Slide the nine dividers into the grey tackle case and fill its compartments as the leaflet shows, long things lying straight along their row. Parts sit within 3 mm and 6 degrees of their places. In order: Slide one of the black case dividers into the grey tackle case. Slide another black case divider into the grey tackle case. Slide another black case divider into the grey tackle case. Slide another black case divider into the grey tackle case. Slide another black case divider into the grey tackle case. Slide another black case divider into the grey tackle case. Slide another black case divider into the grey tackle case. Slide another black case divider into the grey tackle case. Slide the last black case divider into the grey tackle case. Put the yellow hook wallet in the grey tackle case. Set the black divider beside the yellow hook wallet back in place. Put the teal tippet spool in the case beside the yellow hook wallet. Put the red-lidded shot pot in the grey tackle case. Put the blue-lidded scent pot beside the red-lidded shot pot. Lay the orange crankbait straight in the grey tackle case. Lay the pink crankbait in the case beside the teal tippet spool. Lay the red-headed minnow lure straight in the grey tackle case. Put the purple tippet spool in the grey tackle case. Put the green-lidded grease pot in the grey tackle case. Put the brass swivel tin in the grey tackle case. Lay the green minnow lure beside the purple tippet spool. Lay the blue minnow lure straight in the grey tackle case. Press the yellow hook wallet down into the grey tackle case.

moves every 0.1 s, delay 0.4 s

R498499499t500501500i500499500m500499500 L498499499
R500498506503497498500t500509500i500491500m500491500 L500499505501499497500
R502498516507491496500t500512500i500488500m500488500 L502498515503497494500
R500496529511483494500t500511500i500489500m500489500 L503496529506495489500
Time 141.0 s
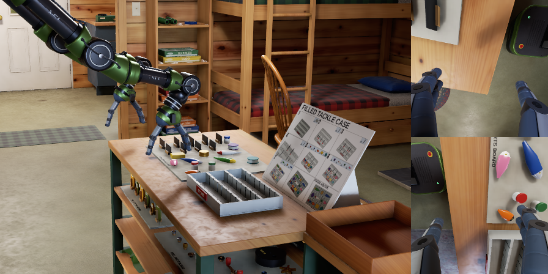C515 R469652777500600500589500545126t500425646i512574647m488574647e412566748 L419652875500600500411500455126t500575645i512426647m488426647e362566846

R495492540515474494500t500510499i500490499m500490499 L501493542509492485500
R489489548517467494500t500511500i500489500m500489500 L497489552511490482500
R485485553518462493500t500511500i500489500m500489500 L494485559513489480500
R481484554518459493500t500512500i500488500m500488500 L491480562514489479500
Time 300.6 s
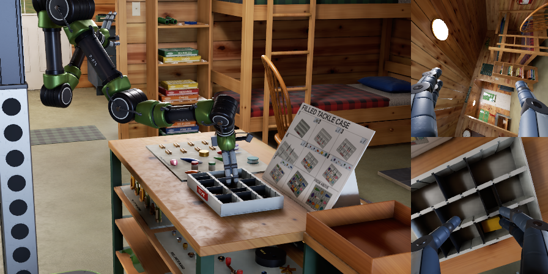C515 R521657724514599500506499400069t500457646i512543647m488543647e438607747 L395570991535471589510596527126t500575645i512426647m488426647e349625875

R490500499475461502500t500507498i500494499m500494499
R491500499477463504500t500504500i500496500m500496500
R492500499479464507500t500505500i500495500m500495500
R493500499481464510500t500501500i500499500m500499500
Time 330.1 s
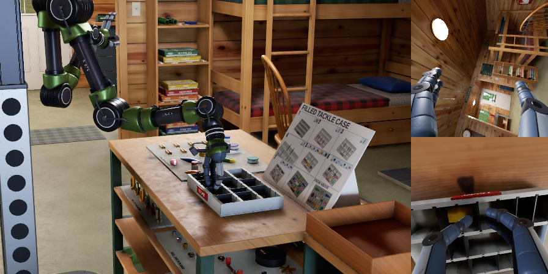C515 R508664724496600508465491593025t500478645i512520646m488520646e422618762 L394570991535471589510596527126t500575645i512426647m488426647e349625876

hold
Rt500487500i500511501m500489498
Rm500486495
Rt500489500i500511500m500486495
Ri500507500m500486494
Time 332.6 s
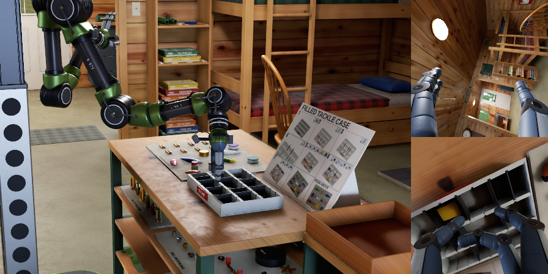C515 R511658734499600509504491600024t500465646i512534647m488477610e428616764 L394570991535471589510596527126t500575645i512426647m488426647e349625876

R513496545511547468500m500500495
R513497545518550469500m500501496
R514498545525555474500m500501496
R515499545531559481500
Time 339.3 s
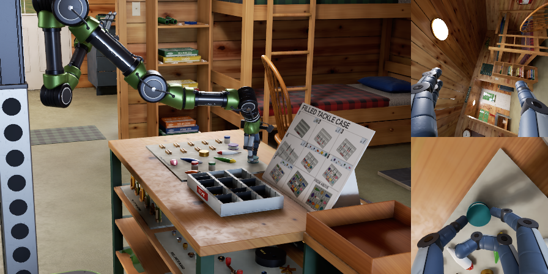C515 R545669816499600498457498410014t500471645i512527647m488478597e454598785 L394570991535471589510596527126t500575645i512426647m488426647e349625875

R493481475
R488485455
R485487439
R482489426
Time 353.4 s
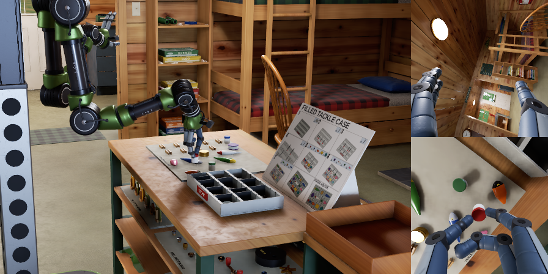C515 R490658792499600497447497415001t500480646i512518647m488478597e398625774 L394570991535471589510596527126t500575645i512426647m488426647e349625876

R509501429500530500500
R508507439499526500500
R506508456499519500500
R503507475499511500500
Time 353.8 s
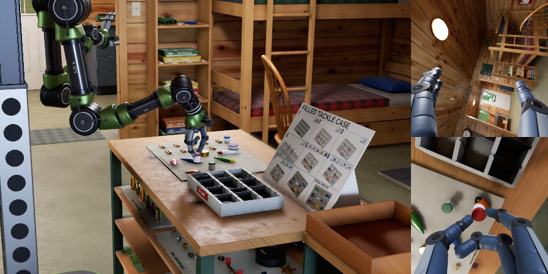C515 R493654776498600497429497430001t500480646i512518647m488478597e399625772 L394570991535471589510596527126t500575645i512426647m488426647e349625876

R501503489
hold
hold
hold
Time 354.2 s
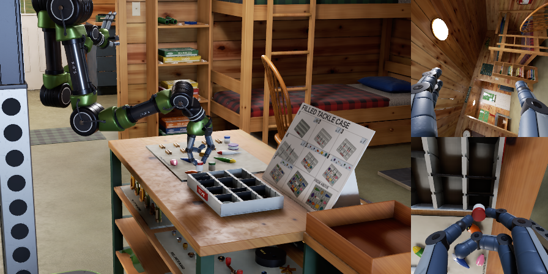C515 R495656758497600498413497451001t500480646i512518647m488478597e401624770 L394570991535471589510596527126t500575645i512426647m488426647e349625876

hold
hold
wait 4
R499502499500500499500
R499504499
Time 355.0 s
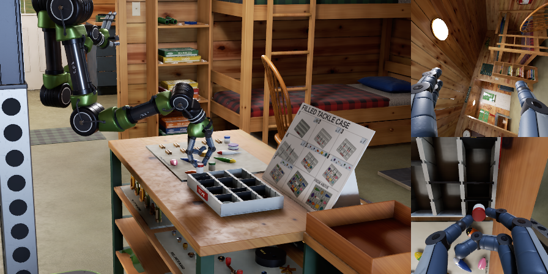C515 R496657755497600498411497454001t500480646i512518647m488478597e401624770 L394570991535471589510596527126t500575645i512426647m488426647e349625876

R499508499
R499510499501500499500
R499512499
R499513499
R499513500
R500513500
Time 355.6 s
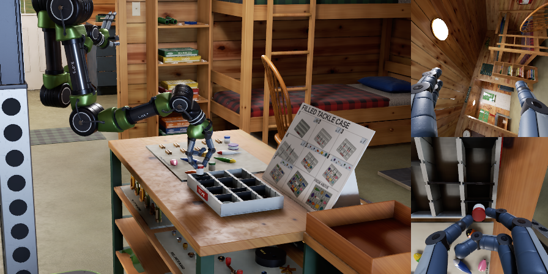C515 R496658755498600498411497454001t500480646i512518647m488478597e401624770 L394570991535471589510596527126t500575645i512426647m488426647e349625876

R500511500
R499509500
hold
hold
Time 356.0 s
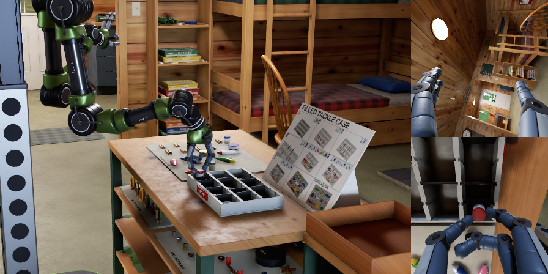C515 R496663755499600498411498454001t500480646i512518647m488478597e400625770 L394570991535471589510596527126t500575645i512426647m488426647e349625876

hold
hold
Rt500497499i500503500
Rt500498499
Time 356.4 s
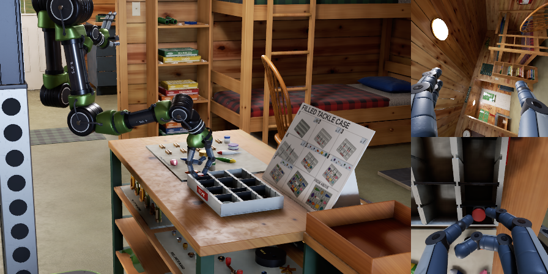C515 R496665755499600498411498454001t500480646i512518647m488478597e399625770 L394570991535471589510596527126t500575645i512426647m488426647e349625876

Rt500498499
Rt500496500
Rt500497501
hold
Rt500497501
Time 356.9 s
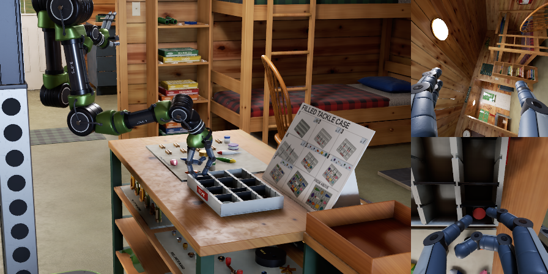C515 R496666755499600498411498454004t500478646i512520647m488478597e399625770 L394570991535471589510596527126t500575645i512426647m488426647e349625876

Rt500496501i500500501
Rt500495501
hold
Rt500494501
Rt500494501i500501499
Rt500493501i500502499
hold
R501499500
R501497500t500494501i500502501
R501494500i500500501
R500490500t500496501
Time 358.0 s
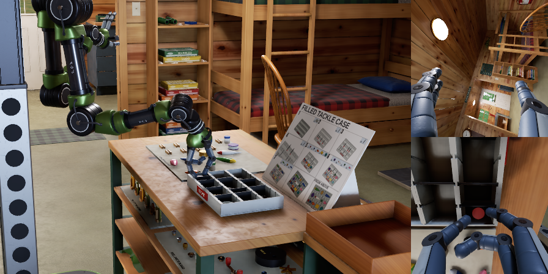C515 R495665755499600498411498454006t500476646i512520647m488478597e399625770 L394570991535471589510596527126t500575645i512426647m488426647e349625876

R501488506500499500500t500497501
R503487517500498500500t500501500
R506488534500496500500t500504499
R509488552500494500500t500505499i500501500
R512489567500492500500t500504499i500501499
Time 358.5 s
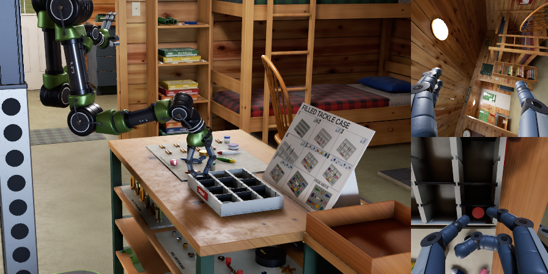C515 R496664755499600498411498454010t500473647i512520647m488478597e399625770 L394570991535471589510596527126t500575645i512426647m488426647e349625876

R514490576500491500500
R515491580500490500500
R516492582500490500500t500501500
R516493582500490500500
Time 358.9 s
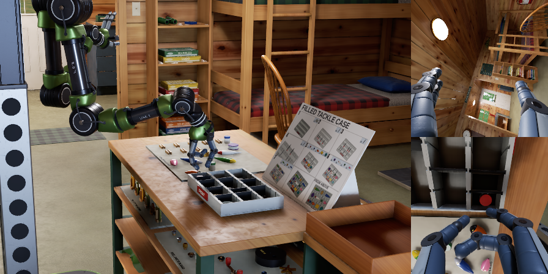C515 R498660764499600498413498451008t500475646i512520647m488478597e401625771 L394570991535471589510596527126t500575645i512426647m488426647e349625876

R516494582501490500500
R515495582501490500500
R515496582501490500500
R515498582501490500500
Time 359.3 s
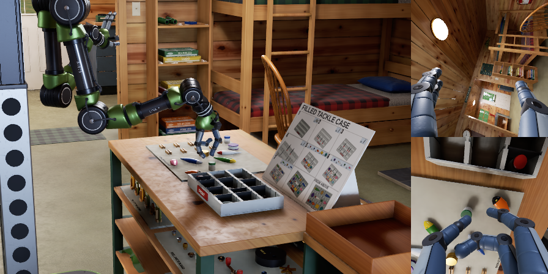C515 R503657789499600497418497442006t500477646i512521646m488478597e406624774 L394570991535471589510596527126t500575645i512426647m488426647e349625876

R516499582501490500500
R515501582501489500500
R516502582501490499500
R515504582501490499500
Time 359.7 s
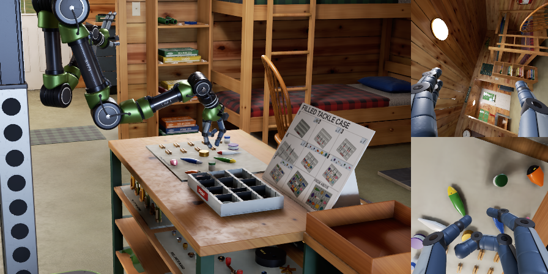C515 R508656812498600497424497435005t500477646i512521646m488478597e416621781 L394570991535471589510596527126t500575645i512426647m488426647e349625876

R516505582501490499500
R515506580500490500500
R515507578500490500500
R513507569501491500500
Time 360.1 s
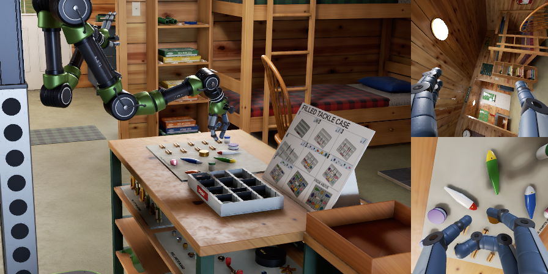C515 R514657842498600497434496425005t500477646i512521646m488478597e427615792 L394570991535471589510596527126t500575645i512426647m488426647e349625876

R511508556501493499500
R508506538501495499500
R504504520
R502501507
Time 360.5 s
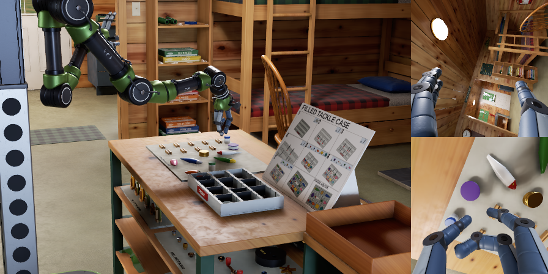C515 R519659868498600496442496419005t500477646i512521646m488478597e438604807 L394570991535471589510596527126t500575645i512426647m488426647e349625875

hold
hold
hold
hold
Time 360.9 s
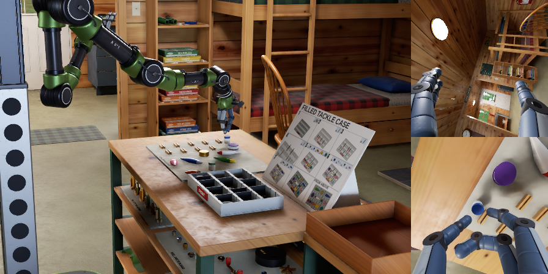C515 R522661884499600496448496415005t500477646i512521646m488478597e446590818 L394570992535471589510596527126t500575645i512426647m488426647e349625875

hold
hold
R499499497
hold
hold
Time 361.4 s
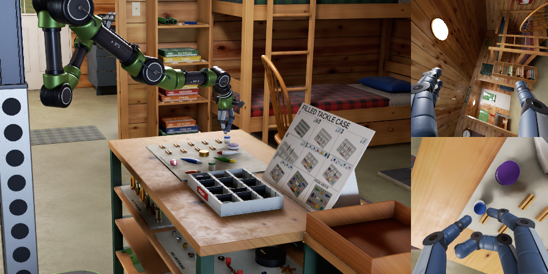C515 R523661885499600496448496415005t500477646i512521646m488478597e447590819 L394570991535471589510596527126t500575645i512426647m488426647e349625875

hold
hold
Rt500497500i500504500
hold
Ri500503500
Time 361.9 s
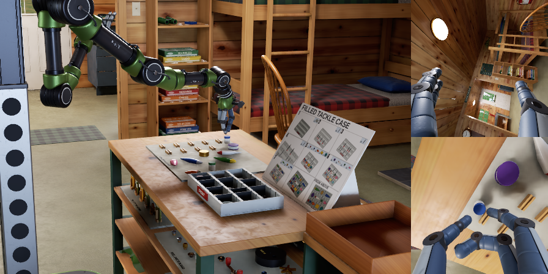C515 R523661884499600496448496415005t500477646i512521646m488478597e446590818 L394570991535471589510596527126t500575645i512426647m488426647e349625875

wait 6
R500502498
R500506498
R500510497
R500511497501500500500
R500510497
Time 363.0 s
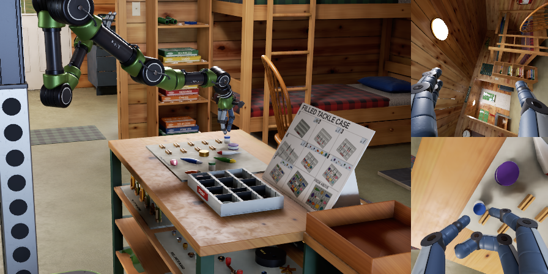C515 R523661884499600496448496415010t500475646i512524646m488478597e446590818 L394570991535471589510596527126t500575645i512426647m488426647e349625875

R500508497
hold
R499503498
hold
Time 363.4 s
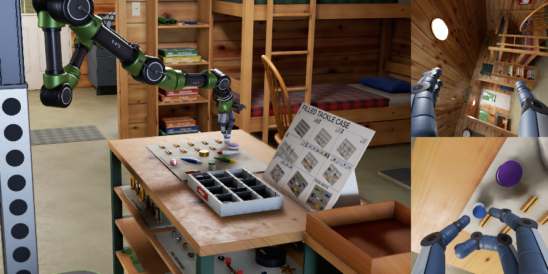C515 R523665884499600496448496415010t500475646i512524646m488478597e447589819 L394570991535471589510596527126t500575645i512426647m488426647e349625875

hold
hold
Rt500505500i500498501
hold
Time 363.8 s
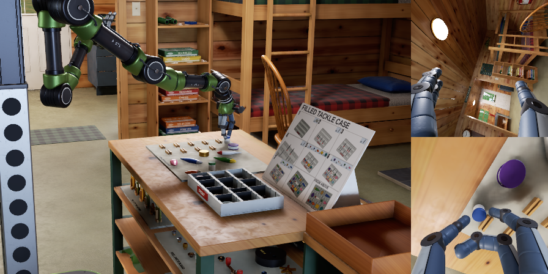C515 R523667883499600497448497415010t500475646i512524646m488478597e448589819 L394570991535471589510596527126t500575645i512426647m488426647e349625875

Rt500505500i500498501
Rt500503500i500496500
hold
Ri500496500
Ri500496499
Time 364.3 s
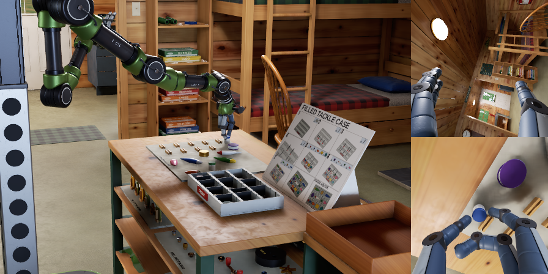C515 R523667883499600497448497415007t500477646i512524647m488478597e448589819 L394570991535471589510596527126t500575645i512426647m488426647e349625875

Rt500501499i500495499
Rt500502499i500495499
Ri500495498
Rt500503499i500495499
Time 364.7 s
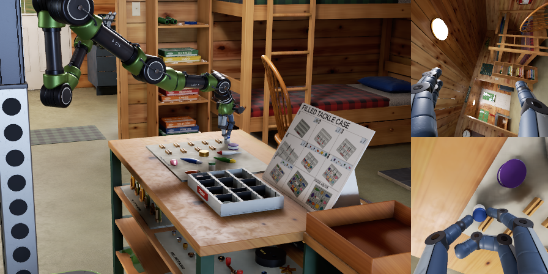C515 R523667883499600497448497415002t500480646i512521647m488478597e448589819 L394570991535471589510596527126t500575645i512426647m488426647e349625875

Rt500504498i500495498
hold
Rt500505499
R499497498
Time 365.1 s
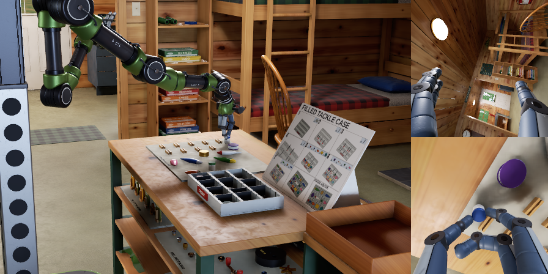C515 R523667883499600497448497415001t500480646i512518647m488478597e448589819 L394570991535471589510596527126t500575645i512426647m488426647e349625875

R499494498
R499490498
R499486499
R499481499
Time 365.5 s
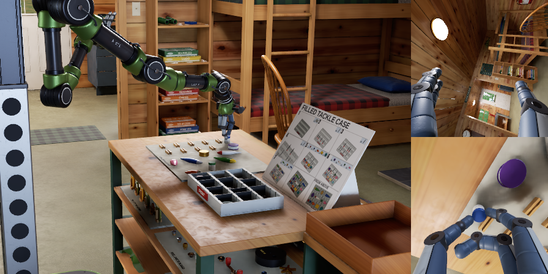C515 R523667883499600497448497415000t500481645i512519647m488478597e448589819 L394570991535471589510596527126t500575645i512426647m488426647e349625875

R499476499
R498476492500501500500
R496480480500502500500
R493484462500504500500
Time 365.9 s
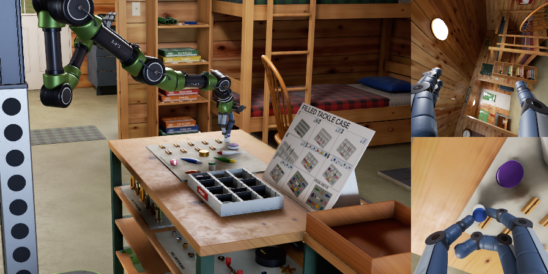C515 R523665883499600497448497415000t500482645i512519647m488478597e447590818 L394570991535471589510596527126t500575645i512426647m488426647e349625875

R490488443500506500500
R487489428500508500500
R485490417500510500500
R484491413500510501500
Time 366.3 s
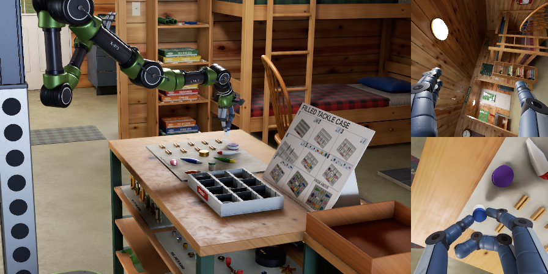C515 R523658882499600497447497415000t500482645i512519647m488478597e445593816 L394570992535471589510596527126t500575645i512426647m488426647e349625875

R484492411499510501500
R485493411499510501500
R485494411499510501500
R485496411499510501500
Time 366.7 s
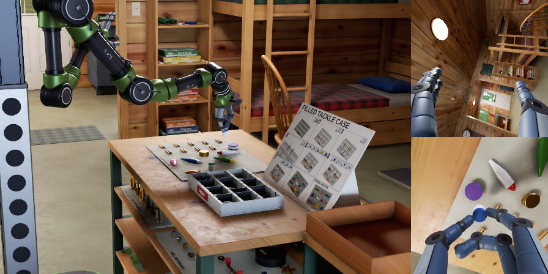C515 R520654865500600498442498418000t500482645i512519647m488478597e436607803 L394570991535471589510596527126t500575645i512426647m488426647e349625875

R484498411499510500500
R484499411499510500500
R484501411499510500500
R485502411499511501500
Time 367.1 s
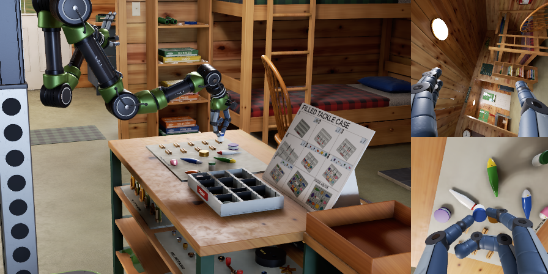C515 R514652834499600498432498426000t500482645i512519647m488478597e426616789 L394570991535471589510596527126t500575645i512426647m488426647e349625875

R485504412499511501500
R485505412499510501500
R485506412499510500500
R485506413499510500500
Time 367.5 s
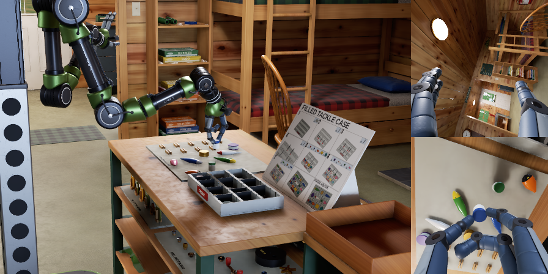C515 R509651805499600498425498434000t500482645i512519647m488478597e416621779 L394570991535471589510596527126t500575645i512426647m488426647e349625875

R485507415500510500500
R486508424499509500500
R489509438499507500500
R492508457499505500500
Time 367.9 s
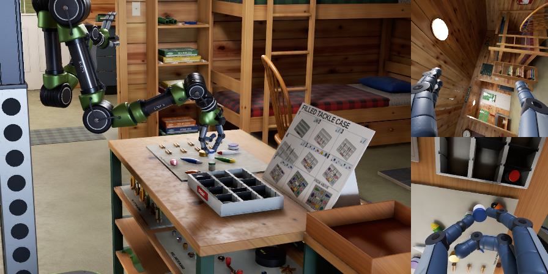C515 R505653777498600498417497444000t500482645i512519647m488478597e409623772 L394570991535471589510596527126t500575645i512426647m488426647e349625876

R495505476
hold
hold
hold
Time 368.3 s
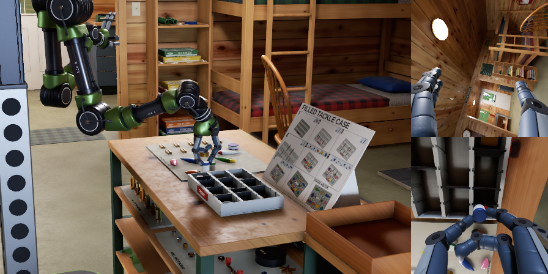C515 R500655752498600498412497453000t500482645i512519647m488478597e407623768 L394570991535471589510596527126t500575645i512426647m488426647e349625876

hold
hold
hold
R499499501
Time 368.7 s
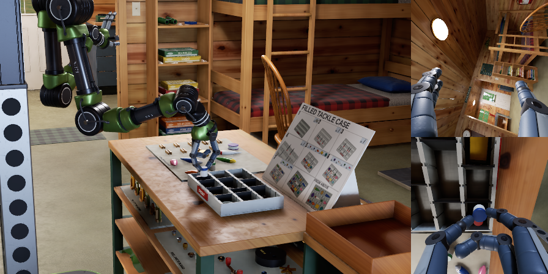C515 R499657746498600498411497455000t500482645i512519647m488478597e407623767 L394570991535471589510596527126t500575645i512426647m488426647e349625876

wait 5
R499500500
hold
hold
R499502501
R500504503
R500508503
R500510503
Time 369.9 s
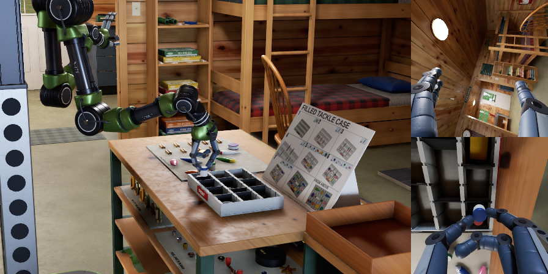C515 R499657746498600497411497455000t500482645i512519647m488478597e406623767 L394570991535471589510596527126t500575645i512426647m488426647e349625876

R499512502
R499512501
R499512500
R499512500
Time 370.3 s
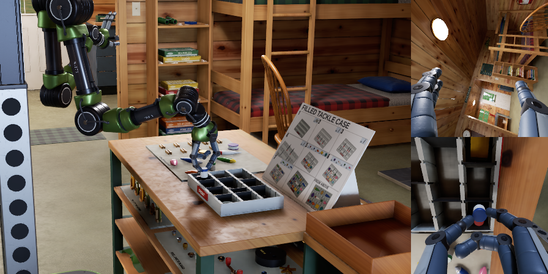C515 R500658747498600497411497455000t500482645i512519647m488478597e406623767 L394570991535471589510596527126t500575645i512426647m488426647e349625876

R499511500
R499509500
hold
hold
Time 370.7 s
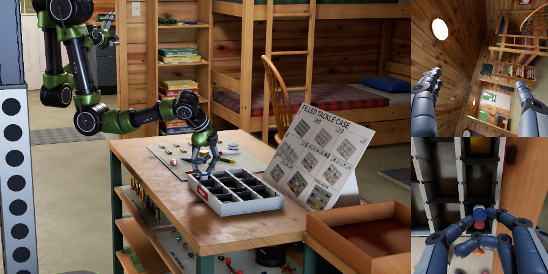C515 R500662747498600497411497455000t500482645i512519647m488478597e405624768 L394570991535471589510596527126t500575645i512426647m488426647e349625876

hold
hold
Rt500496500i500503500
Rt500497499
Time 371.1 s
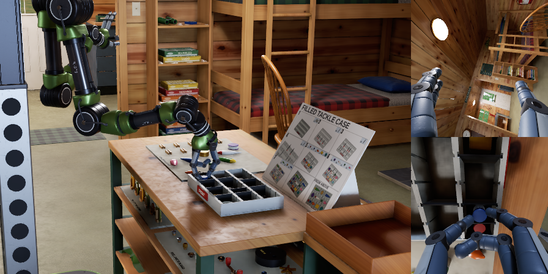C515 R500665747498600497411497455000t500482645i512519647m488478597e405624768 L394570991535471589510596527126t500575645i512426647m488426647e349625876

hold
Rt500498500
hold
Ri500499500
Rt500499501
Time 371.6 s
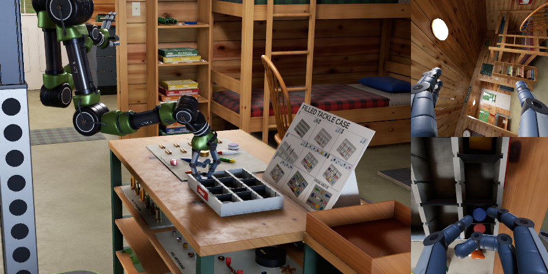C515 R500665747498600497411497455004t500479645i512521647m488478597e404624768 L394570991535471589510596527126t500575645i512426647m488426647e349625876

hold
hold
Rt500499501
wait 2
Rt500498501
Rt500497500
R500499499
R500496500t500497499
R500492500t500497499
R499487500
R499487500t500500501
R499490499t500502501
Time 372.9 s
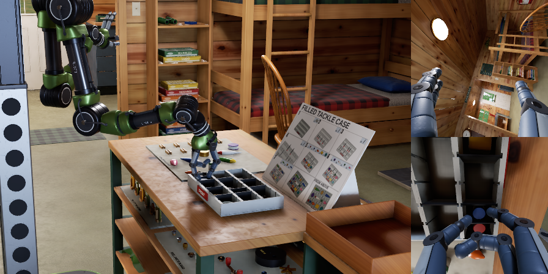C515 R499665747498600497411497455005t500478646i512521647m488478597e404624768 L394570991535471589510596527126t500575645i512426647m488426647e349625876

hold
hold
R499499500
hold
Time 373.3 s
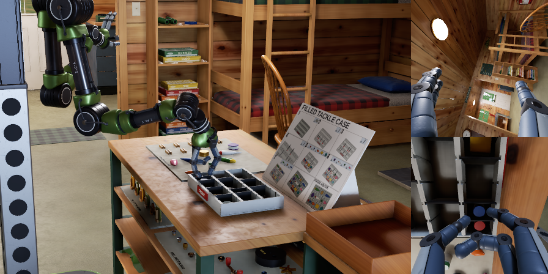C515 R500663747498600497411497455007t500475645i512521647m488478597e405624768 L394570991535471589510596527126t500575645i512426647m488426647e349625876

Rt500489500i500509500m500502507
Rt500480502m500505510
Rt500478502i500509500m500505510
Rt500477500i500506499m500506510
Rt500477498m500507510
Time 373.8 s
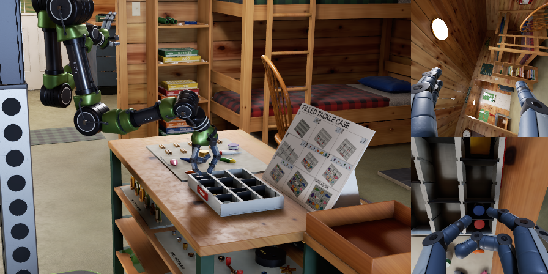C515 R500661747498600497411497455005t500477646i512521647m488478597e405624768 L394570991535471589510596527126t500575645i512426647m488426647e349625876

Rt500477497i500502500m500507510
Rt500478494m500508509
Rt500480494m500509509
Rt500484495m500509509
